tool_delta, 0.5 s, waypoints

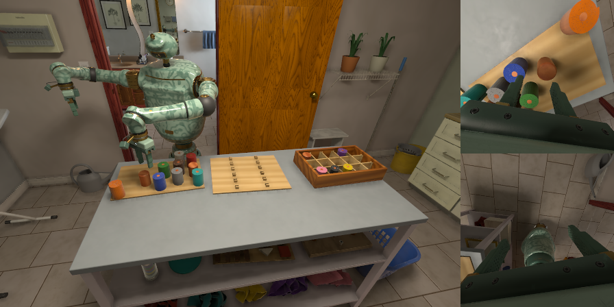R -870 461 1166, 1 100 1, -51 -1 86, 110. L -356 539 770, 1 100 0, -84 1 54, 51. Base. Camera 1492, 1 53 85, 100 -2 0

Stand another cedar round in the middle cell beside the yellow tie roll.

R499500500500500500500 L499499500500500500500 B500492492
